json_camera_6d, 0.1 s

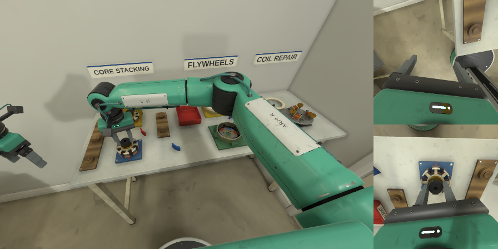R -251 66 582, 0 72 69, -92 27 -29, 37. L -523 120 471, -1 72 69, 98 13 -13, 97. Base. Camera 1325, 0 -72 -69
{"right": {"position": [-0.251, 0.066, 0.582], "rotation": [0.394, 0.637, -0.662, -0.919, 0.271, -0.286], "gripper": 0.037}, "left": {"position": [-0.523, 0.120, 0.471], "rotation": [0.187, -0.677, 0.712, 0.982, 0.133, -0.131], "gripper": 0.097}, "base": [0.000, 0.000, 0.000]}

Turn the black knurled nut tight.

{"right": {"position": [-0.251, 0.067, 0.582], "rotation": [-0.129, 0.686, -0.716, -0.992, -0.090, 0.092], "gripper": 0.032}, "left": {"position": [-0.523, 0.120, 0.470], "rotation": [0.187, -0.678, 0.711, 0.982, 0.133, -0.131], "gripper": 0.097}, "base": [0.000, 0.000, 0.000]}
